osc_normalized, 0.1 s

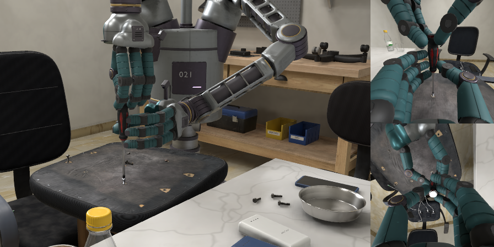R 827 -236 219, 1 0 -100, 89 46 1, 18, tips 0 -21 230, 37 7 232, 0 26 234, -37 18 234. L 826 -237 126, 75 -66 -1, -66 -75 0, 18, tips 0 27 233, 37 -25 234, 0 -20 235, -37 -14 235. Camera 2074 -178 461, -97 8 -25, 8 100 1

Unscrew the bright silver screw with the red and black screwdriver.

[-0.007, -0.014, 0.001, 0.005, -0.002, 0.310, 0.96, 0.000, 0.000, 0.000, 0.000, 0.000, 0.000, 0.000, 0.000, 0.000, 0.000, 0.000, 0.000, 0.000, 0.000, 0.000, 0.000, 0.000, 0.000, 0.97, 0.000, 0.000, 0.000, 0.000, 0.000, 0.000, 0.000, 0.000, 0.000, 0.000, 0.000, 0.000]
